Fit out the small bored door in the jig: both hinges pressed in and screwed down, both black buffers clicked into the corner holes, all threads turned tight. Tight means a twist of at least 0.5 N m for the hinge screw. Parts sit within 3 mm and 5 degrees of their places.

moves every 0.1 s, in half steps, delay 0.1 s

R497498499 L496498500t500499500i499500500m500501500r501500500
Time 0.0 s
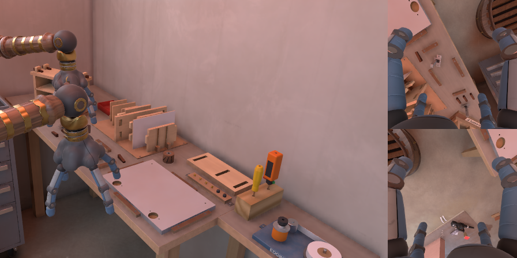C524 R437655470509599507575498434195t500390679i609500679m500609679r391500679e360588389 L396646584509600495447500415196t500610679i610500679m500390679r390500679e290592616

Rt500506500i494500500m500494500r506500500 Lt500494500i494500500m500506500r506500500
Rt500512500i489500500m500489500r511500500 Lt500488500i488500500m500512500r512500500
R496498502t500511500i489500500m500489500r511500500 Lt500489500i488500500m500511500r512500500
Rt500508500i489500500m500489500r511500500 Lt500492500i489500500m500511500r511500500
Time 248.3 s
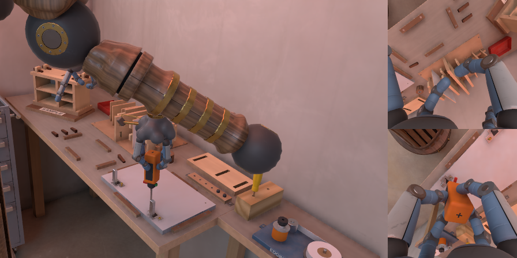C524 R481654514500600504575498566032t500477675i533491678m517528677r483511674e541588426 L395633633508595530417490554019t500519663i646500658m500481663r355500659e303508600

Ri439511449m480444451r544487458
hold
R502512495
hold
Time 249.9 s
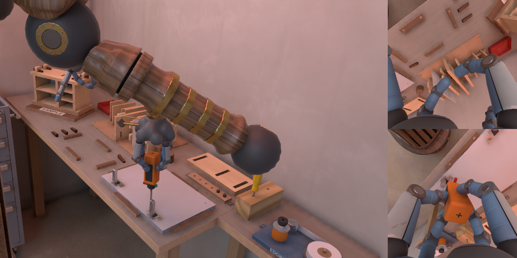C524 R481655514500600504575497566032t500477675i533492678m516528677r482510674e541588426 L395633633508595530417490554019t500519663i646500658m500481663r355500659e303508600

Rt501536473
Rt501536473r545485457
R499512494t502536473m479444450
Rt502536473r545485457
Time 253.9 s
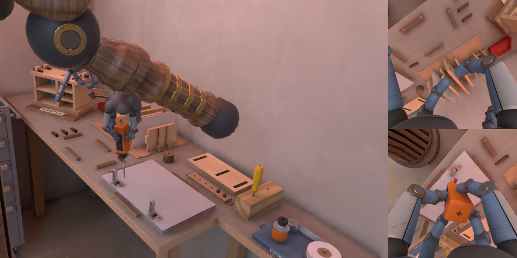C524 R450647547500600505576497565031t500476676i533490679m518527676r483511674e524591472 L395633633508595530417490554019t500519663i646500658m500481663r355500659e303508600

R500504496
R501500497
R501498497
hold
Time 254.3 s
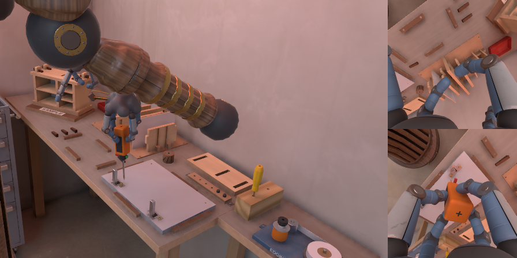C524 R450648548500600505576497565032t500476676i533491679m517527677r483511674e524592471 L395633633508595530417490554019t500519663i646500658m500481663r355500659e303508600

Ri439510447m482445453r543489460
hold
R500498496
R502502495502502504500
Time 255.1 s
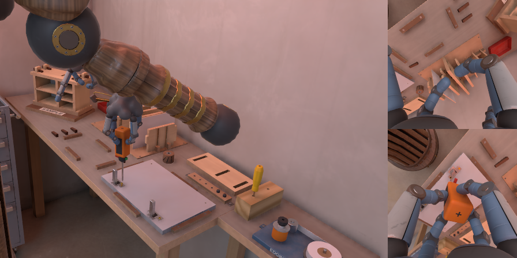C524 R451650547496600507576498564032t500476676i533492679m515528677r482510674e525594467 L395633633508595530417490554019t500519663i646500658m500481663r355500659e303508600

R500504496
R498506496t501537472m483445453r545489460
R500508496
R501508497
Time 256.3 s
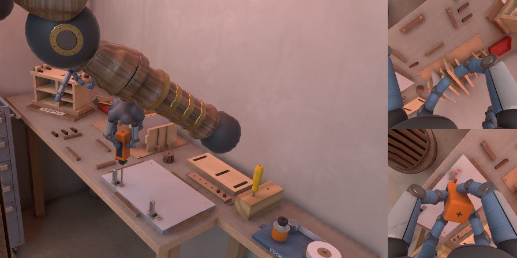C524 R451653546493599509576499565032t500476675i533491679m517528677r482511674e525597463 L395633633508595530417490554019t500519663i646500658m500481663r355500659e303508600

hold
hold
hold
R500514496
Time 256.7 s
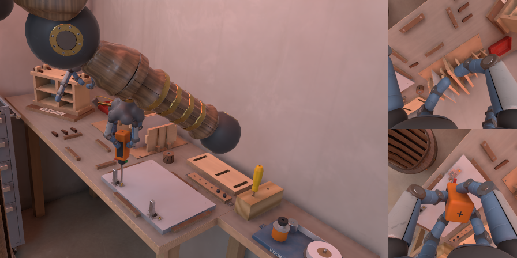C524 R451653546493599509576500566031t500477675i533490679m519528676r484512673e525597463 L395633633508595530417490554019t500519663i646500658m500481663r355500659e303508600

hold
hold
R499512498
R499512498t500534475m477445453r541485461
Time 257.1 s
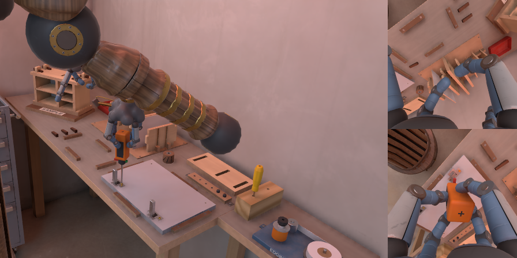C524 R451654546492599509575500566030t500478674i534488678m523527676r486514672e525597462 L395633633508595530417490554019t500519663i646500658m500481663r355500659e303508600

hold
R500512496
hold
hold
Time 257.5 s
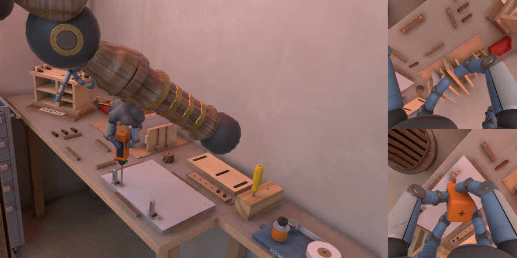C524 R451654547492599509575500566029t500479674i534488678m524527675r486515672e525597462 L395633633508595530417490554019t500519663i646500658m500481663r355500659e303508600

Ri438514449m475445453e497498506
hold
R500512496
hold
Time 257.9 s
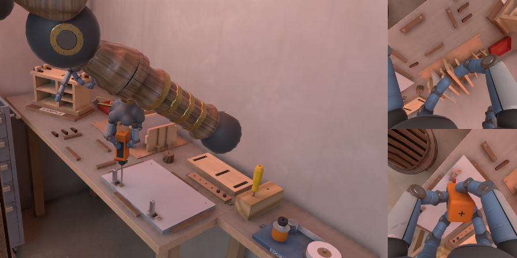C524 R451654547492599509575500566029t500479674i534488678m524528675r486515672e525596463 L395633633508595530417490554019t500519663i646500658m500481663r355500659e303508600

hold
Rm474445452r540483461
hold
R498512496
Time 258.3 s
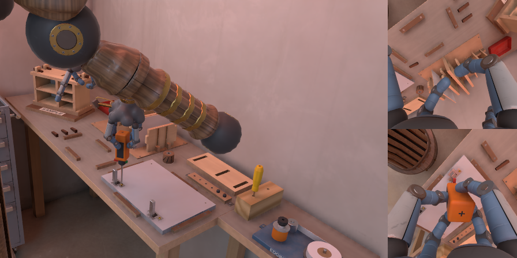C524 R451655546492599509575500566029t500478674i534488678m524528675r486515672e525597462 L395633633508595530417490554019t500519663i646500658m500481663r355500659e303508600

hold
Ri438515448r540482461
hold
R500512496
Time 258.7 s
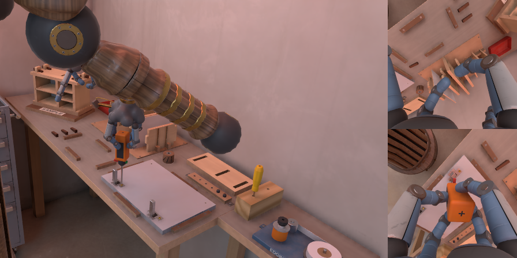C524 R451655547492599509575500566029t500478674i534488678m524528675r486515672e525597462 L395633633508595530417490554019t500519663i646500658m500481663r355500659e303508600

hold
hold
hold
Rt501534475i438516448m473445452
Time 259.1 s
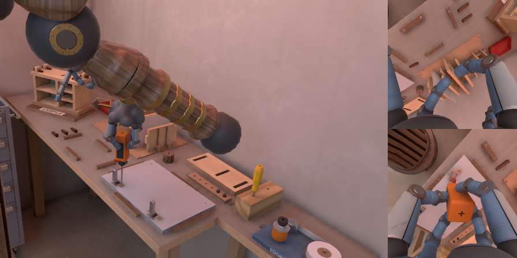C524 R451655546492599509575500566029t500478674i534488678m523528675r486515672e525597462 L395633633508595530417490554019t500519663i646500658m500481663r355500659e303508600

R498512496
hold
hold
R500512496
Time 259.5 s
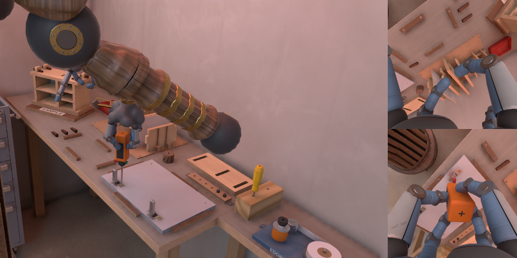C524 R451655547492599509575500566029t500479674i534488678m523528676r486515672e525597462 L395633633508595530417490554019t500519663i646500658m500481663r355500659e303508600

hold
hold
Rt501534476m472444452r540481461
R498512496
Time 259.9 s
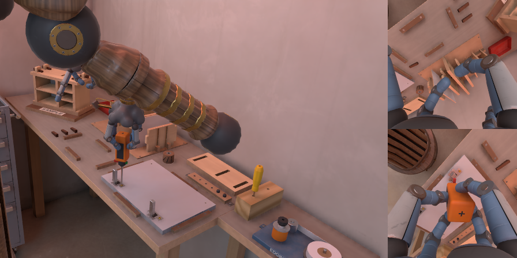C524 R451656547492599509575500566029t500479674i534488678m523528676r486515672e525597462 L395633633508595530417490554019t500519663i646500658m500481663r355500659e303508600

hold
hold
Rt501533476i438518447r539479462
hold
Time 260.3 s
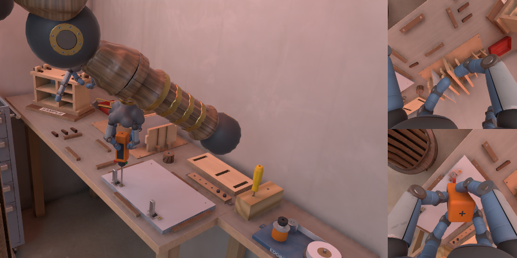C524 R451656546492599509575500566029t500479674i534488678m525528675r487516671e525597462 L395633633508595530417490554019t500519663i646500658m500481663r355500659e303508600

R501512497t501533476m469444451
Rt501533476r539478462
Rt501533476i438518447
Rt501533476i438519447
Rt502533476
Rt502533476m468444451r539477462
Rt500533475i438512449m475445453r540484461
hold
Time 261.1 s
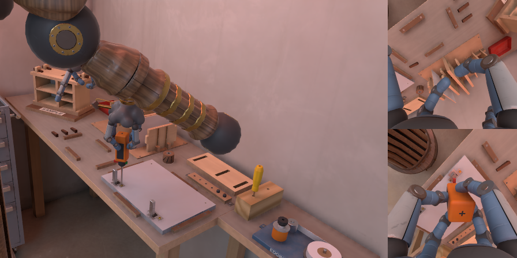C524 R451656546492599509574500567029t500479674i534488678m525528675r487516671e525597462 L395633633508595530417490554019t500519663i646500658m500481663r355500659e303508600

R499512498498500496500t500520488i460506477m488460475r526491480
R499502498500484496500t500502499i495501499m498496499r502499499
R500496500499470494500t500499500i500501500m499501500r499500500
R499496503498458492500t500499500i500501500m499501500r498500500e508462535
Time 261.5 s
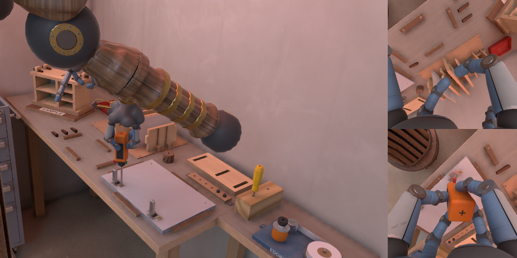C524 R451656547492599508568499573031t500478674i536486679m526529676r487516672e525596463 L395633633508595530417490554019t500519663i646500658m500481663r355500659e303508600

R496496502497452490500t500499500i500501500m499501500r498500500
R496494502497448490500t500498500i501501500m499501500r497500500
R496492502498448492500t500492501i502505499m495505500r487496503e502456540
R496492502496452493500t500489503i501509499m488505501r482489505
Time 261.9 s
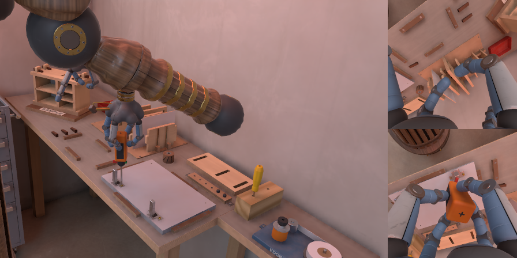C524 R450655548497600504536498593037t500475675i537488680m525531676r483516672e527588471 L395633633508595530417490554019t500519663i646500658m500481663r355500659e303508600

R496494502495460496500t500492503i500509499m483504502r485489505
R498498501496470497500t500496503i499506500r491490504
R500498500499482498500i498504500m489500501r496494502
Rt500499501m492500501
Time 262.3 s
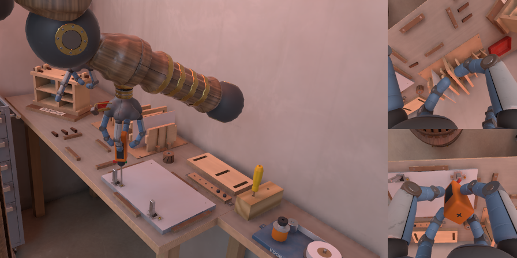C524 R450654549500600500508500600051t500465678i537498679m507536678r466503678e527581477 L395633633508595530417490554019t500519663i646500658m500481663r355500659e303508600

Rr498498501
R500500496500500500500
hold
hold
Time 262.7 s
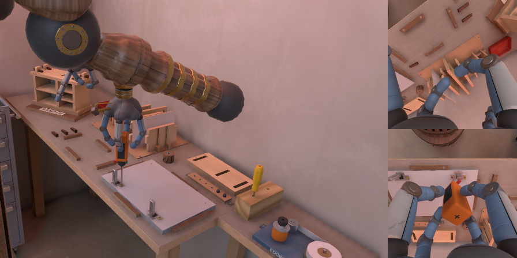C524 R450654549500600500507500600052t500465679i536500679m501536679r464500679e527580477 L395633633508595530417490554019t500519663i646500658m500481663r355500659e303508600

hold
R500498496
hold
Rt500505500i495500500m499495500r506500500
hold
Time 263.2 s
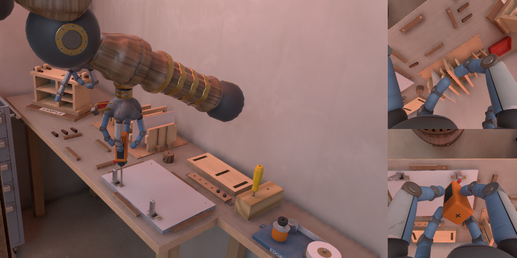C524 R450654548500600500507500600051t500465679i536500679m500536679r464500679e527580477 L395633633508595530417490554019t500519663i646500658m500481663r355500659e303508600

Rt500505500i495500500m500494500r506500500
Rt500505500i495500500m500494500r506500500
Rt500505500i495500500m500494500r506500500
Rt500501499i499500499m500498499r502500499
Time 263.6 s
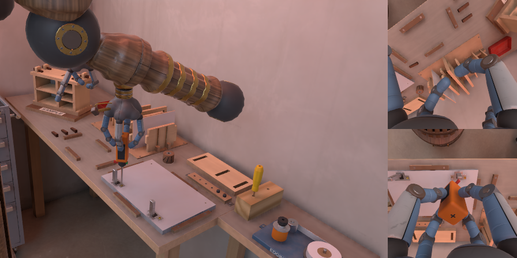C524 R450654548500600500507500600039t500471679i530500679m500530680r471500680e527580477 L395633633508595530417490554019t500519663i646500658m500481663r355500659e303508600

Rt500515492i478500488m500477487r523500487
Rt500531480i456501470m500455468r544500468
Rt500542468i444501450m500443449r557500448
Ri445500451r556500449
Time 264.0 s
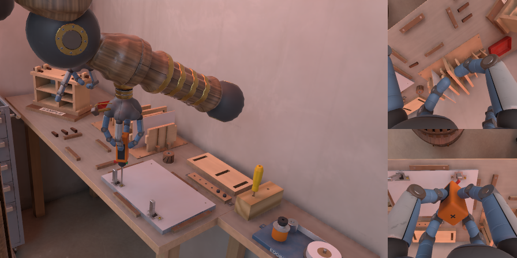C524 R450654548500600500507500600035t500473678i528500678m500528678r473500678e527581477 L395633633508595530417490554019t500519663i646500658m500481663r355500659e303508600

Ri445500452
Rt500540470
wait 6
R498494496
R498488496
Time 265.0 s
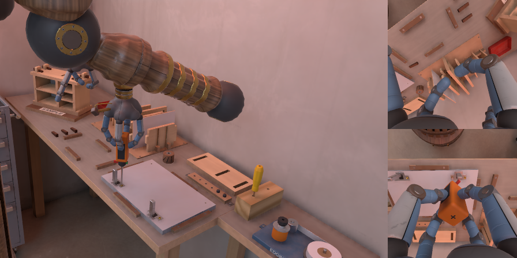C524 R450654548500600500507500600034t500474677i528500677m499528678r474500678e527581477 L395633633508595530417490554019t500519663i646500658m500481663r355500659e303508600

R502482499500502500500
R506478503500504500500
R516476512500512500500
R529480527500524500500e501490506
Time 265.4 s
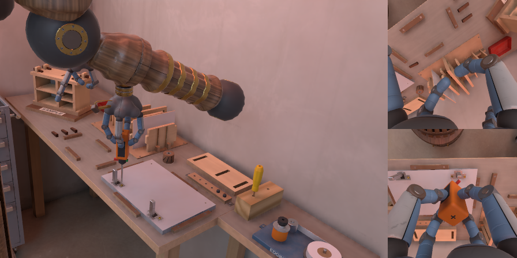C524 R450651549500600500508500600034t500474677i528500677m499528678r474500678e527580478 L395633633508595530417490554019t500519663i646500658m500481663r355500659e303508600

R536484540500534500500e497492511
R532484546500542500500e490498515
R512482539502546499500e484502520
R480480522502546499500e476506527
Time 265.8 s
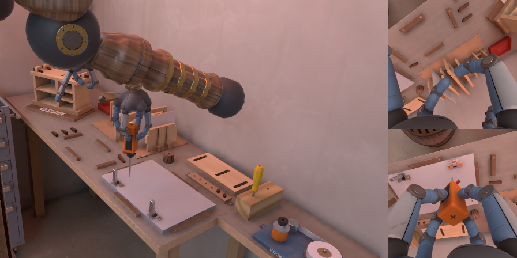C524 R457648558500600500533501594034t500474677i528500677m499528678r474500678e526579479 L395633633508595530417490554019t500519663i646500658m500481663r355500659e303508600

R455484505502544499500e472514527
R447490491502542499500e470520524
R451494486500536500500e473520517
R457498485500528500500i446499453m501444450r556500450e475518514
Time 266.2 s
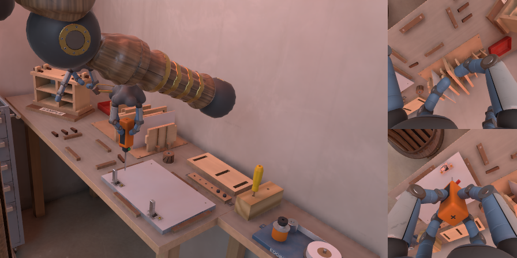C524 R450645560500600500563500578034t500474677i527500677m499528678r474500678e521582484 L395633633508595530417490554019t500519663i646500658m500481663r355500659e303508600

R464502485502520499500e481516511
R474504489503514501500e484512509
R485504494500508500500
R495506496
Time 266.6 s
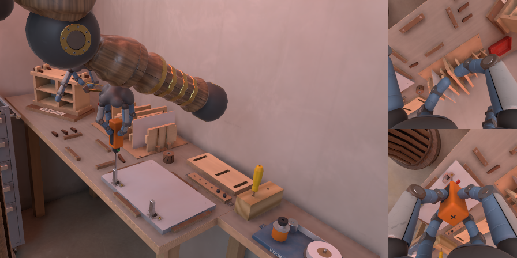C524 R442646558500600500575499567034t500474677i528500677m500528678r474500678e517585486 L395633633508595530417490554019t500519663i646500658m500481663r355500659e303508600

R500506496
R500504496501500502500
hold
hold
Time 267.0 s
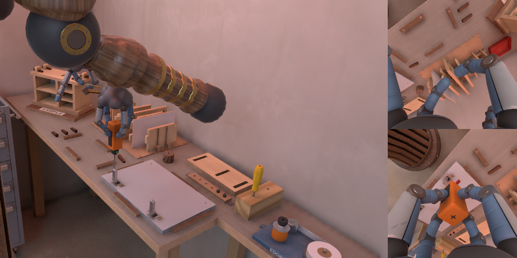C524 R441648558500600500576500565034t500474677i528500677m500528678r474500678e516586486 L395633633508595530417490554019t500519663i646500658m500481663r355500659e303508600

hold
R501500497
R501504497
R500508496502500499500
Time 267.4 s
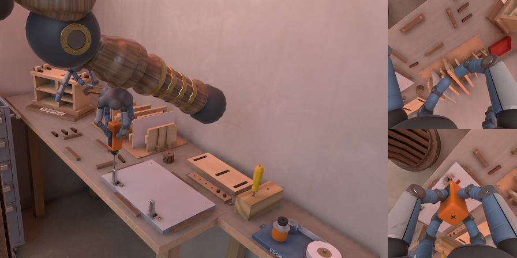C524 R441649558500600500576500565034t500474677i528500677m500528678r474500678e516587486 L395633633508595530417490554019t500519663i646500658m500481663r355500659e303508600

R500508496
R500506496
R500504496
R500504496
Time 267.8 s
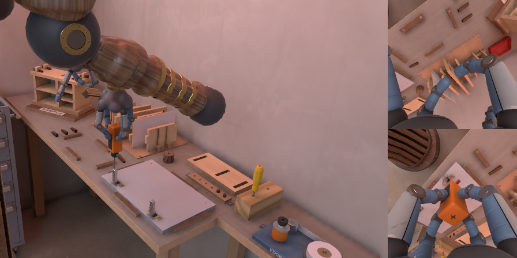C524 R441651558500600501576499565034t500474677i528500677m500528678r474500678e516588485 L395633633508595530417490554019t500519663i646500658m500481663r355500659e303508600

R499506498
R499508498
R500508496
R500510496
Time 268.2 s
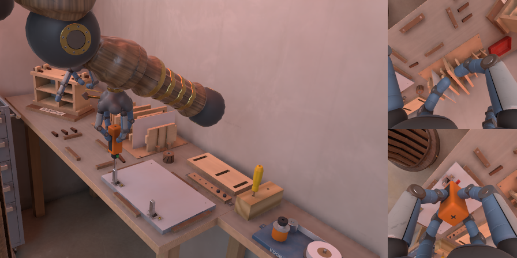C524 R441652558500600501576499565034t500474677i528500677m500528678r474500678e516589485 L395633633508595530417490554019t500519663i646500658m500481663r355500659e303508600

R500512496t500539471i445498453m501444449r555500450
hold
R498512496
R498514496499502498500i444502452m496444449r553497452
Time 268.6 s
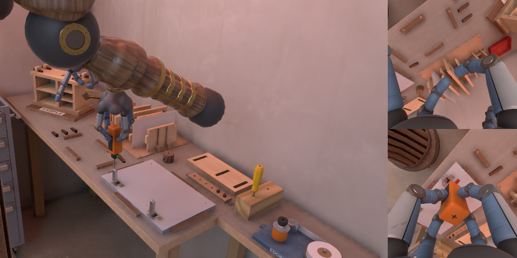C524 R441653558500600501576499565034t500474677i529497678m505528678r476503677e516589484 L395633633508595530417490554019t500519663i646500658m500481663r355500659e303508600

Ri443504452m492444450r551495454
Rt500539471i442505451m491444451r551494453
hold
hold
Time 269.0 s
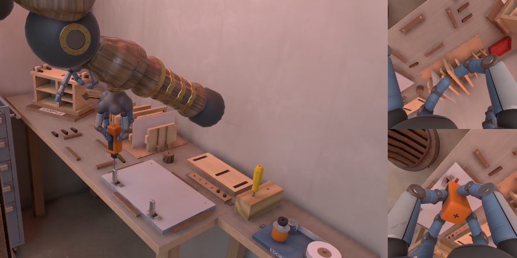C524 R441653558500600501576499566033t500475676i531495678m509528677r478506676e516589485 L395633633508595530417490554019t500519663i646500658m500481663r355500659e303508600

R499514494
Rm488444451r549492455
hold
Ri440509451m484444451r547489456
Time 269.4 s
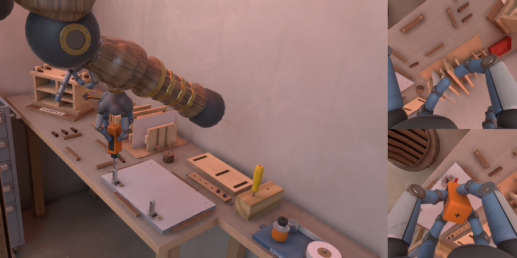C524 R441653558500600501575499566032t500476676i532492678m514528677r481509675e516589484 L395633633508595530417490554019t500519663i646500658m500481663r355500659e303508600

R499512494
hold
R499512494
Ri440510450m483444451r547488457
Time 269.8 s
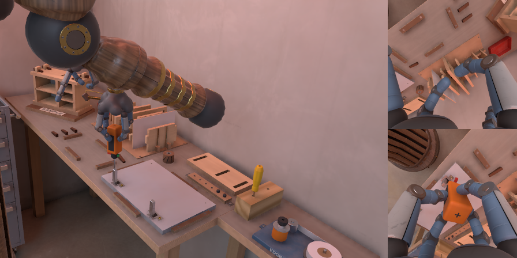C524 R441653559499600501575499566032t500476676i532493678m514528677r481509675e516589484 L395633633508595530417490554019t500519663i646500658m500481663r355500659e303508600

R499512494
R499512494
Rt501537472i440511450m482444450r547487456
R499512494
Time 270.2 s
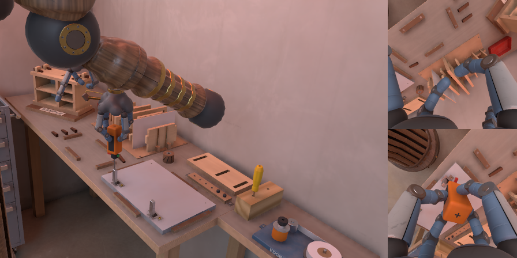C524 R441654558500600502575499566033t500476676i532493678m514528677r481509675e516589484 L395633633508595530417490554019t500519663i646500658m500481663r355500659e303508600

hold
R499512494
Rt501538472i440512449m481444450r547486456
R498512492t501538472
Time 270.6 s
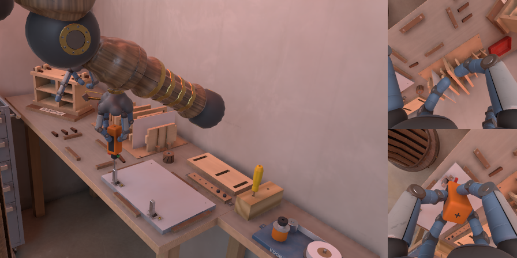C524 R441654559500600502575499566033t500476676i532493678m513528677r481509675e516589484 L395633633508595530417490554019t500519663i646500658m500481663r355500659e303508600

Rt501538472
R499512494t502538472
R499512494t502538472i440512449r547486456
Rt502537472
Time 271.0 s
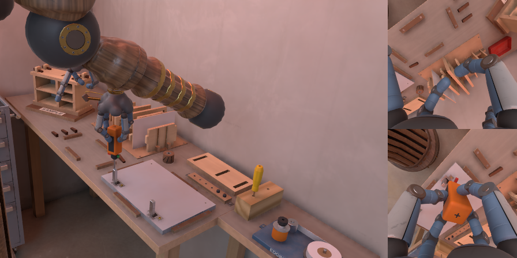C524 R441654558500600502575499566033t500476676i532494678m512528677r480508675e516590484 L395633633508595530417490554019t500519663i646500658m500481663r355500659e303508600

R499512494t502538472m481443450
Rt502538472
R499514494t502538472i440512449r548486455
Rt502538472i441512449
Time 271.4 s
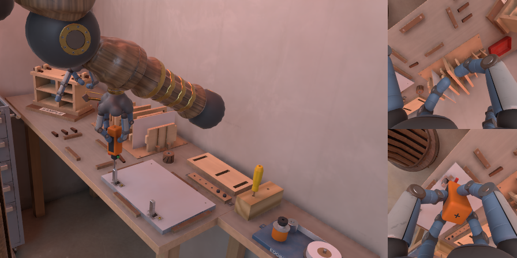C524 R442654558500600502575499566033t500475676i532495678m511528678r479507676e516590484 L395633633508595530417490554019t500519663i646500658m500481663r355500659e303508600

Ri441505451m490444451r549493454
hold
hold
R497512495i441508451m486444451r548491455
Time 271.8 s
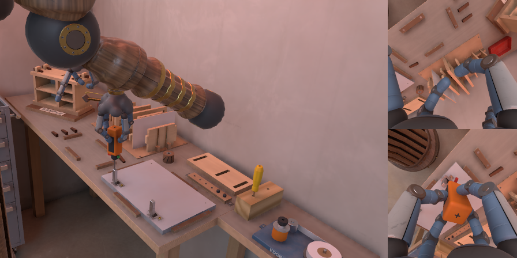C524 R442655558500600502575499566032t500476676i532493678m514528677r481509675e516590484 L395633633508595530417490554019t500519663i646500658m500481663r355500659e303508600

Rm483444451r546489456
R499512494e495498507
Ri440510451m481444451r545488457e495498507
hold
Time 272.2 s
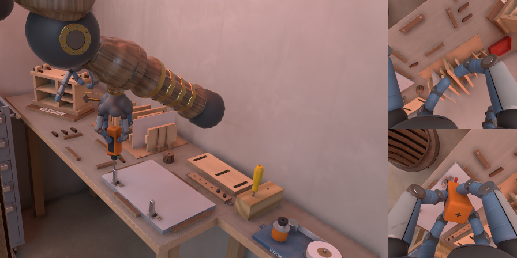C524 R441655558500600502575499566032t500476676i533492678m516528677r482510675e516590484 L395633633508595530417490554019t500519663i646500658m500481663r355500659e303508600

R499512494
Ri440511450m481444451r545487457
hold
Rt501537472i440513450m478444451r544485458
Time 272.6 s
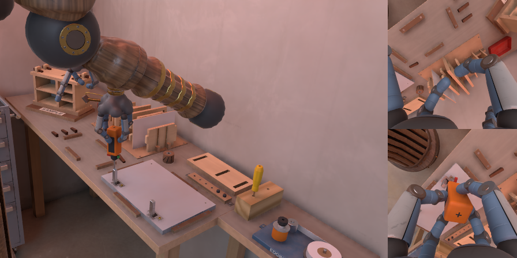C524 R441655558499600502575499566032t500476675i533491678m517528677r483511674e516589484 L395633633508595530417490554019t500519663i646500658m500481663r355500659e303508600

hold
hold
R500504496499498498500t501537473i440514450m477444451r544484458
R501498497500488500500t501537473r544483458
R501498497499480498500t501537472i439514449
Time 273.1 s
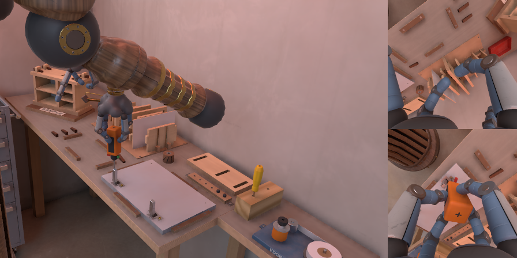C524 R441655558499600502574499567032t500476675i533491678m517528677r483511674e516589484 L395633633508595530417490554019t500519663i646500658m500481663r355500659e303508600

R500496496499472498500t501538472i440514449
R500496496499468498500t502538472r547486456e504478511
R500496496500468500500t502538471r549487454
R500494496500468500500t501539471i442509450m488444450r551490453
